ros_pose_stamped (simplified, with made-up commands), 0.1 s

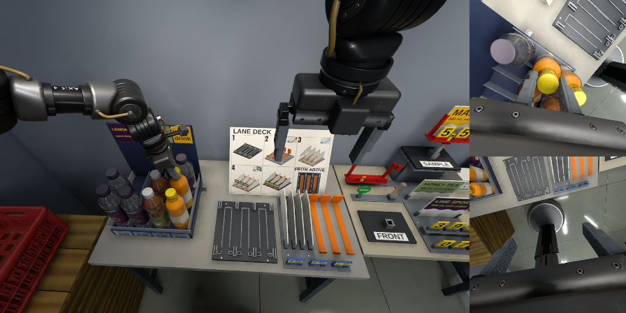R 371 -113 537, 0 0 -100, 0 -100 0, 110. L 570 226 225, 7 -17 -98, -93 -36 0, 34. Camera 131 5 781, 68 3 -73, 5 -100 0
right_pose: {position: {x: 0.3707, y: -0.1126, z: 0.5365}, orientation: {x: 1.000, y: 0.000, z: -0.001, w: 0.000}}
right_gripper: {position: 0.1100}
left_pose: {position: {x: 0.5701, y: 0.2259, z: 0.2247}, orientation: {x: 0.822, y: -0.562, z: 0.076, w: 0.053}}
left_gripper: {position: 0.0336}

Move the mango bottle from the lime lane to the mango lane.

right_pose: {position: {x: 0.3698, y: -0.1133, z: 0.5369}, orientation: {x: 1.000, y: 0.000, z: 0.000, w: 0.000}}
left_pose: {position: {x: 0.5693, y: 0.2260, z: 0.2045}, orientation: {x: 0.822, y: -0.561, z: 0.075, w: 0.053}}
left_gripper: {position: 0.0276}
